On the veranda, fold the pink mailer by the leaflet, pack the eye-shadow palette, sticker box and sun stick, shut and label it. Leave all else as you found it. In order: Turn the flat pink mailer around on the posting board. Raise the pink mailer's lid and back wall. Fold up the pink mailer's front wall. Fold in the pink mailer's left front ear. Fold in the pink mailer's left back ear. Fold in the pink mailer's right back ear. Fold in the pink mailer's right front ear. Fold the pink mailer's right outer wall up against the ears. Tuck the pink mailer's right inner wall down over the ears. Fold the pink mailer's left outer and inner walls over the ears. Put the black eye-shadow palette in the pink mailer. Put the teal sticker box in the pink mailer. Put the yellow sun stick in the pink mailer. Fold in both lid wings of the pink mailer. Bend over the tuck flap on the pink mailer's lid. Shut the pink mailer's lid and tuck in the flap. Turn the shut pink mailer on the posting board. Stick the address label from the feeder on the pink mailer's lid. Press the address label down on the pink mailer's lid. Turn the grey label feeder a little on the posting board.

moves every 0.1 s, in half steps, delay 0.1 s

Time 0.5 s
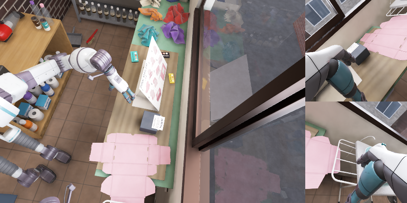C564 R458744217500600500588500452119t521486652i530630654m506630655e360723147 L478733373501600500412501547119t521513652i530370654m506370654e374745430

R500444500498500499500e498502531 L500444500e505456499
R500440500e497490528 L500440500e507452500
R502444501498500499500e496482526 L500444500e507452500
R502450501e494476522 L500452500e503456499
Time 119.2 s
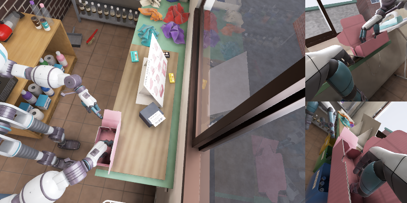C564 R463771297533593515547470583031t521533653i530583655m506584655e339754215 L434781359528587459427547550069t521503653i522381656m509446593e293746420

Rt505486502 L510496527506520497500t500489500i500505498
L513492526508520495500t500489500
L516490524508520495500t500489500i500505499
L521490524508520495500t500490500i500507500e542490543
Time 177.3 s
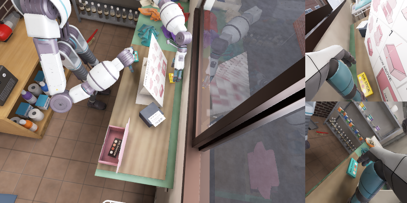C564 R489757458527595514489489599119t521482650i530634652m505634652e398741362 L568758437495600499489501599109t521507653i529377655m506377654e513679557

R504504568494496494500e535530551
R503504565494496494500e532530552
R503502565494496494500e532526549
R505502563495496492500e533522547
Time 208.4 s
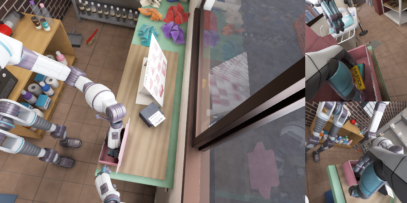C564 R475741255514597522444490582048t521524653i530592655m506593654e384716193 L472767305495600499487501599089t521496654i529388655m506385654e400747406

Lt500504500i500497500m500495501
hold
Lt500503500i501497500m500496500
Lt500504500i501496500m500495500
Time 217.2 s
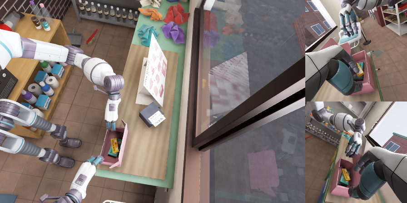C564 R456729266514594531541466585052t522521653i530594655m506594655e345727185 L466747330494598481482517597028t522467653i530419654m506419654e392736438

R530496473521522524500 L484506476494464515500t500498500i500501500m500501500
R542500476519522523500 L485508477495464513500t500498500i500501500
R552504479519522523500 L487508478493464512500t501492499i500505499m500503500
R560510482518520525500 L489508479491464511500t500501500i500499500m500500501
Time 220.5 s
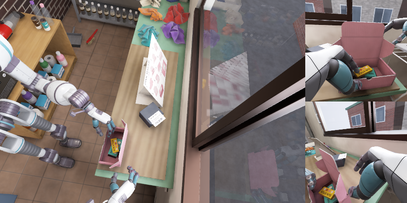C564 R490738263486571568592484536052t522521653i530594655m506594655e366732198 L459760317513580442401517502023t521464653i530421655m506420654e333763404

R503498499t500501500i500499500m500499500 L501526479e499500495
R509504493500498504500t500503500i500498500m500498500 L501528479500498500500e493504484
R515506490500498507500t500501500i500499500m500499500 L501526479t500499500i500503500m500501500e492504482
R513508498501498505500 L501516487i500502500m499500500
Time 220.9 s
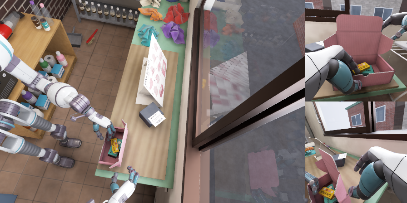C564 R491738263484571568592485537049t522523653i530593655m506593655e369731198 L459765313513580442402517501022t521464653i530421655m506421654e332763402

R501516510m500501500 Lt500494499i500505499m500502500
R493518517 Lt501485496i500509497m500505498
R489518519 Lt501483495i500511496m501506498
R489518519 L500500500t502481493i500512495m501507497
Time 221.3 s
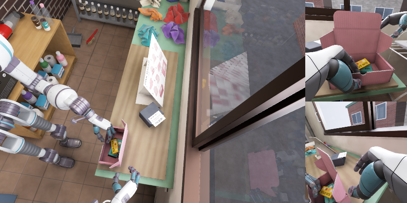C564 R491741265482570569592487538050t522523653i530593655m506593655e368733200 L459767312514580442402517501006t522454651i530429653m506425653e332764401

R490518517 Lt502483493i499512495m500506498
R490518517 Lt502485494
R490518517 Lt502484494i499513495m500504499
R493512512
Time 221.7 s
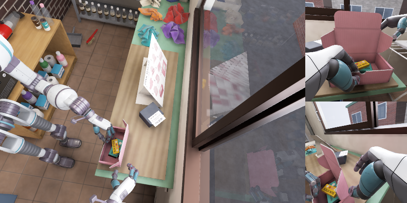C564 R489745268482571569592487537050t522523653i530593655m506593655e366735201 L459767312514580442401517501000t522449649i529431652m506429652e332764401

Lt503483494i500514495m500505499
Li500515495
Lm500506498
L500506500t503481493i500516494m501507498
L500510500
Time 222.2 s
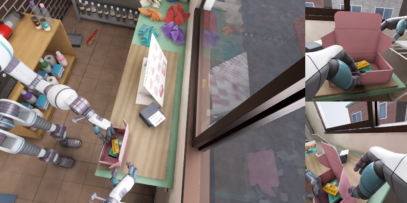C564 R488746269482570569592487537050t522523653i530593655m506593655e366735201 L459767312514580442402517501000t522449650i529432653m506430653e332764401

L500516500
L500520500
hold
hold
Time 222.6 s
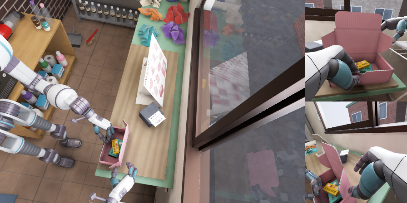C564 R488746269482570569592487537050t522523653i530593655m506593655e366735201 L459767312514580441402518501000t523448651i529431653m506430653e332763402

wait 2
L501518498
hold
R504498500
R507498500
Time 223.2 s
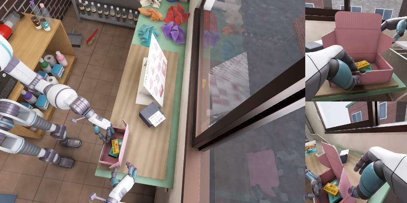C564 R488746269482570569592487537050t522523653i530593655m506593655e366735201 L459767312514580441402518501000t523448651i529431653m506430653e332763402

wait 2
R502500501
hold
Li500515494
Lt501483493
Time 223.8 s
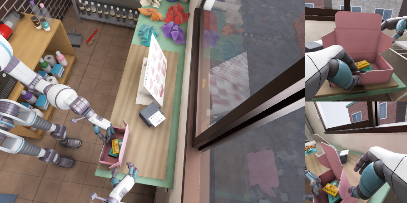C564 R489746269482570569592487537050t522523653i530593655m506593655e366735202 L459767312514580441402518501000t523448651i529431653m506430653e332763402

R499500502502504501500m500499500 Lt501484494i500514495m500506498
R492502505503510499500t500505500i500497500m500498500
R484502507504514500500t499501500i500499500 Lt501485494i500513495m500505498
R481500509504514500500t499504500i500496500m500496500 L499518497
R479498516505514503500t500505499i500496499m500497499
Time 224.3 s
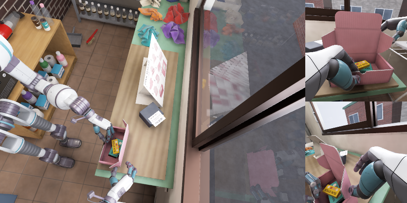C564 R486746271487569571594486531046t521525653i530591655m506592655e360737201 L459767312514580441402518501000t523448650i529431654m506430653e332763402

R481498521505514503500t501514498i500491499m500495499
R482498522505514503500t502516497i500490498m500494498
R486498520505514503500t503519495i500488497m500492498
R492498518505516503500t502512497i500492498m500494499
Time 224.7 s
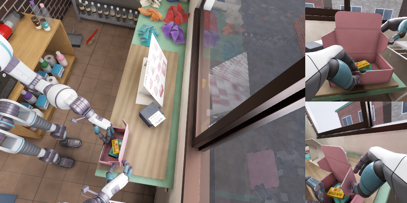C564 R483745275493566574597487521024t521539651i530581653m506585653e353740202 L459767312514580441402518501000t523448650i529431654m506430653e332763402

R495498520507520504500t502512497i500492498m500495499
R498500522509524505500t501506499i500496500m500498500
R501500526507528504500t502508498i500495500m500496500
R504500525506526501500t502508498i500494499m500496500e473530538
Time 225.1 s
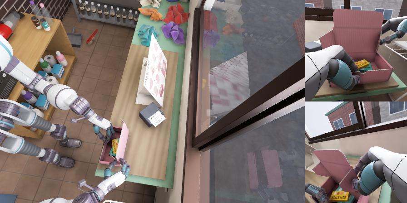C564 R482744278503563578599489505010t521546649i530575652m506579652e347744205 L459767312514580441402518501000t523448650i529431654m506430653e332763402

R505500524504520498500t503507499i500493499m500496500
R507504520502516497500t503508499i500491498m500496500
R506504517501512498500t503509498i500491498m500496500
R508504514502508497500t503510497i500491497m501495499
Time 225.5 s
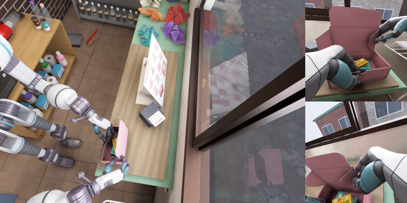C564 R483744281515561578599488490002t521551649i530572652m506575653e344748211 L459767312515580441402518500000t523448650i529431654m506430653e331763402

R508504514500506496500t503510497i499491498m501495499
R505504512m500495499
R503504511499502497500i500491497m500495498
R502504508t503511497i500490497m500493498
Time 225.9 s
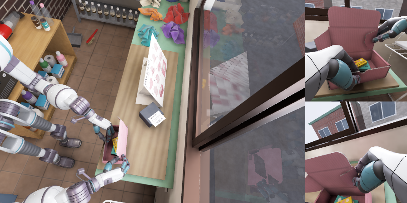C564 R485744282519560578598486486000t521552650i529570653m506573653e343750214 L459767312515580441402518500000t523448650i529430654m506431653e331763402

Rt503512496i500490497
hold
Rt503513495i500489496m500493497
R500504507
R500502504
Rt502506498i500495498m501496499
R501500503t500501500i499500500m501500500
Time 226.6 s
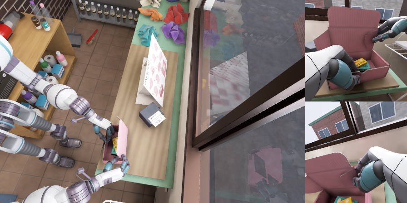C564 R485743282520560578598485486000t521551650i530570653m505572654e342750214 L459767312515580441402518500000t523448650i529430654m506431653e331763402

R500500500t500499500i500501500
R500500500m500501500
R501500498t500501500m499499500
R501500498t501501499m499499499
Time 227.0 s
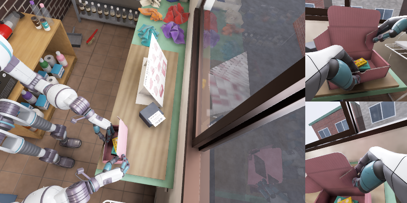C564 R484743282520560578598485486004t520549650i530572654m506575654e342750213 L459767312515580441402518500000t523448650i529430654m506431653e331763402

R498496492t501498500i500502500m500502499
R494488483t501491501i500507500m500507499
R489482475t502483502i499513500m500512499 Lt500490496i500511496m500502499
R487482471t502478502i499517500m500512501 L500514496t499492498i500510497
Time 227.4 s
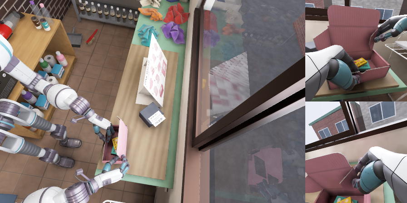C564 R483741280520560578598485486015t521543651i530578654m505579654e341748211 L459767312515580441402518500000t523448650i529430654m506431653e331763402

R485480470t500494501i500503501m500500501 L500512496t500496499i500505499m500501500
R486474464t500498501i500500501m500499501 L499510495t500499500i500501500m500501500
R484468456t500499500i500501500m500502500 L499510495t500500499i500500499m500500499
R479462448t500493500i500507500m500508500 L499506495t500501499i500500499m500499499
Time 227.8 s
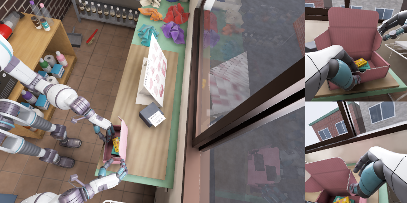C564 R480736273520560577598485486034t522531653i530586655m505584655e338745205 L459767312514580441402518501000t524449651i529429655m506430653e332763401

R465468454502498501500t500505500i500496500m500495500 L499502497t500499500i500502499m500501500
R446490473503498502500t500505500i500496500m500495500 L498498499t500499500i500502500m500500501
R429512498505500503500i500495500 L496488507t500504500i500497500m500496500
R423524517t500504500i500495500m500497500 L492470521t499513501i500491500m500491501
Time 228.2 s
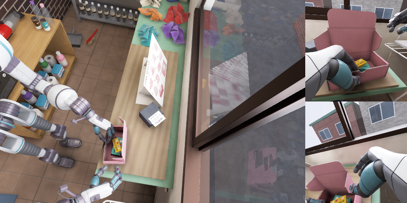C564 R471731266519559578598486486031t522533653i530585655m505583655e328741199 L459768312514580442402517501001t523450651i529428654m506430653e332763401

R423534536501502503500 L491454532t498519502i500487500m500489501
R429544553495504504500t500501500i500498500e428524539 L491452534t498513502i500492500m500492501
R440556569489506503500t500508498i500495499m501496499 L495450536499504497500t499503501i500499500m500498500
R453560579485508502500t500499500i500499500m500499500 L497446540497510489500t500502500i500499500m500497500
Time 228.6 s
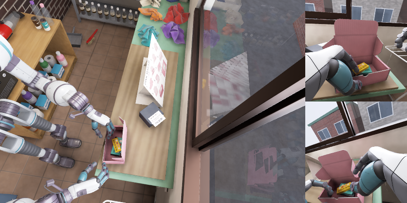C564 R456739274520560577598488484025t522535653i530581655m505581655e313746206 L457758318514580441402518501029t521467653i530417654m506418654e333762408

R468562581478510501500t500504499i500496499m500498499 L505440547495516481500t500505500i500495500m500494500
R486562578473510503500t499497501i500501500m500501500 L514430555495522476500t500509500i500491500m500491500
R503558565471512502500 L527424560495524476500t500509500i500492500m500492500
R521550547469512501500 L543426560499526478500
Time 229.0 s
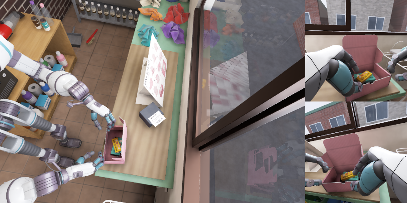C564 R451752290525572565597486479021t521537653i529578654m506579654e310756226 L459744328517576438406531512041t521473653i530411654m506411654e340754429

R521538527474510501500 L561436554501526482500
R513518510 L574442548505526484500
Rm500503502 L583456540510524492500
Rm499505503 L591468531514522496500
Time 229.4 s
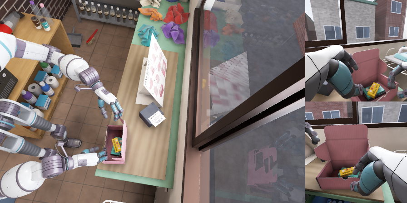C564 R455757294529580553595482475022t521536653i530579654m506577652e312759234 L472731338515576437414542530049t521477653i530408654m506408654e362738451

Rm499505503 L594484518517520503500
Rm499506503 L592500506518520508500
Rm499506504 L583514493520518514500
Rm499507504 L575526484522518518500
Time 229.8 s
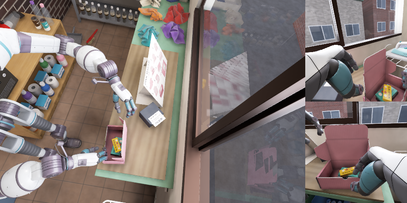C564 R455757294529580552595482475022t521536653i530579654m506577652e312759234 L490729342504583445419535547049t521477653i530408654m506408654e387727453

L562534474522514522500
Rm499508504 L548536470521512524500
L529530475516508516500
Rm499509504 L514514488509504508500
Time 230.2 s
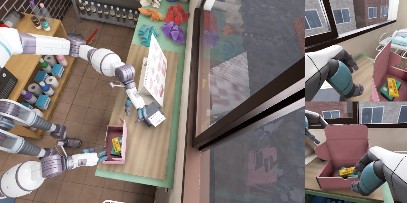C564 R454757294529580552595482475022t521536653i530579654m506578653e312759234 L500735338487589456420517558049t521477653i530408654m506408654e402724445

Rm499509505
Rm498510505
L500502500
Rm498510504
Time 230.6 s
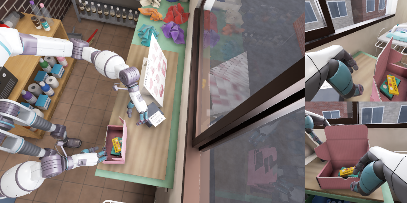C564 R454756294529580552595482475023t521536653i530579654m506579654e312759234 L501737336483590460421511560049t521477653i530408654m506408654e406723442

Rm499510504
Rm499511504 L504504500
hold
L504504500
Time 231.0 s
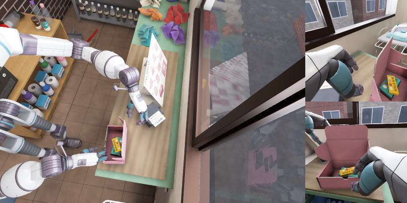C564 R454756294529580553595482475023t521536653i530579654m506579654e312759234 L501737336483590460421511560049t521477653i530408654m506408654e406723442

Rm499512504
hold
R505514499t500501500m499507503
R511522504501494503500m500503501
R520532509501490503500
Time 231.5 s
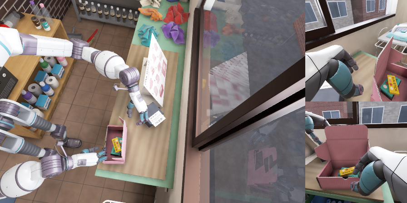C564 R455757294529580553595482476021t521537653i530579654m506577653e313759234 L501737336483590460421512560049t521477653i530408654m506408654e406723442

R523542516502486504500
R523548520502484504500
R522556522501484505500m499514509 L499502509499494497500
R522562525503486506500t500501500 L492500518499486495500
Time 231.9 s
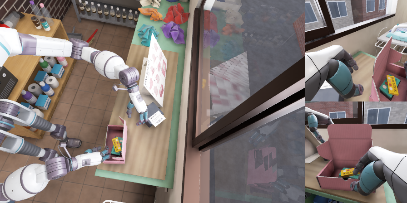C564 R459758296525580554597480485015t521537653i530579654m507566643e319758228 L501737336484590460420512559049t521477653i530408654m506408654e405723443

R516560521505490508500t500503500i500497500m499513512 L487500525500482493500
R509558517t500504500m499515514 L487498525499484495500
Rt500504500i500497500 L493502517500488496500
Rt500504500i500497500m499515516 L496508507500492496500
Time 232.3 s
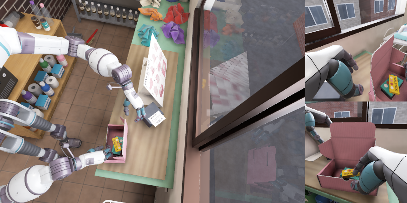C564 R460759297523581554597480489008t521540653i529577654m507561638e323757226 L497737341493591459415516549049t521477653i530408654m506408654e397724449

Rt500504500i500497500m499512516 L499516495499496497500
Rt500505500i500496500m499518517 L499522490
Rt500501500m499519518 L501526487
Ri500496500m499519518 L503524488
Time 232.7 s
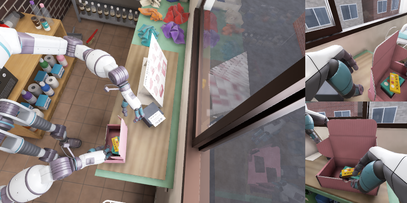C564 R460759297522581554598481489002t521543654i529573654m507558637e323757226 L495741340495591458414517548049t521477653i530408654m506408654e394727448

Ri500496501m499519518 L503524488
L502524489
Ri500495500 L501518494
Ri500495500
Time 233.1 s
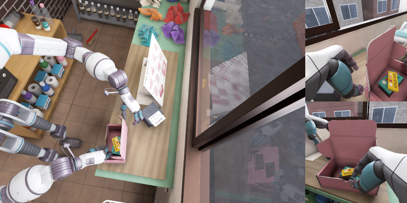C564 R460759297522581554598481489000t521542654i529568655m507557637e323757226 L494746338495591458414517548049t521477653i530408654m506408654e393729447

R500558512
R500564512t501511497i500494497m499521517
R500568512t502522493i500488494m499519517
R500572512t503531488i499484492m499516516
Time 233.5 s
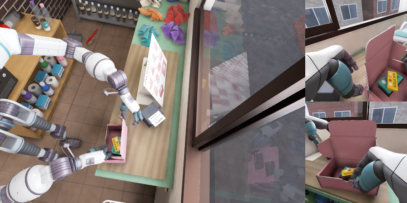C564 R460759297523581554597480489000t522546653i530561653m507560637e323757226 L494746338495591458414517548049t521477653i530408654m506408654e393729447

R507504500500500500500t502523491i499489495m499515516 L507506500
Rt502516494i500496498m499515516
Rt504513495
Rt504515495i501492497m499510508
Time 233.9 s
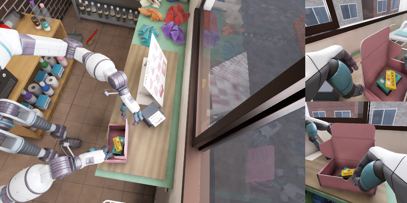C564 R461758297523582552597479490000t519551651i529560652m507565645e324758226 L495746338495591458414517548049t521477653i530408654m506408654e393729447

R499516502505500503500
Rt505516494m500508507 L500506500
Rt504511496i500494497m500508506
Rt503503499i500498500m500510507 Lt500500501
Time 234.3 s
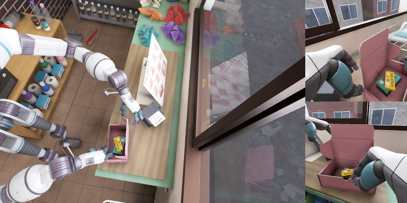C564 R461758297523581553597479489000t518551651i531561653m507566647e323757227 L495745338495591458414517548049t521477653i530408654m506408654e393729447

Rt503501499i500501500m499509505 L503508502i500499500m500499500
R501514503t502497500i500504501m499508505 L507506504
R502512501t502494501i500510501m499505504 L511506509
R503512499505498503500t501489501i501516502m500507505 L514506511501498503500
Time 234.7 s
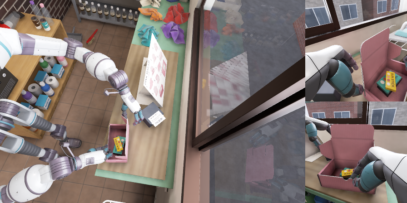C564 R461758297523581553597480489000t520548652i531566654m506566647e323757226 L496745338495591458414517548050t521477654i530407654m506407654e394728447

R504514498t501492501i500510501m500509508 L513506510
R503516495506498506500t500493501i500508500m500515509 L509504505
R501518494506496506500i499503500m499517510
R502522492506496506500t500495501i499504500m499523510
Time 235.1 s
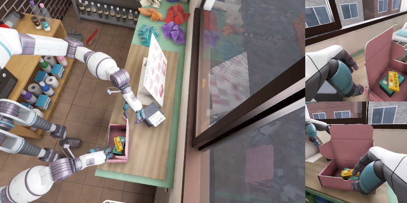C564 R461757296521580556598482490014t520538653i531578655m507566649e324756224 L497745340495591458413517547050t521477654i530407654m506407654e394728447

R505524491506498506500t501497500m499526510
Rm498528510
Rt501500500m498529510 L503506499500500500500
Rm497529509
